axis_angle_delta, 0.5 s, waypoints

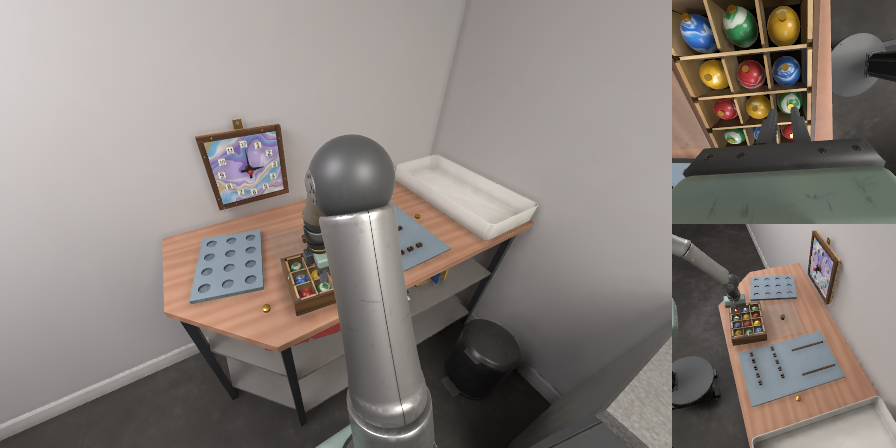R 491 -101 89, -1 -1 -100, -99 12 1, 19. Camera 8 110 704, 69 -37 -62, -47 -88 0

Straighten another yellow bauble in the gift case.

position: 4.4 -1.2 -0.1; rotation: 1.00 -0.07 0.00 13.0
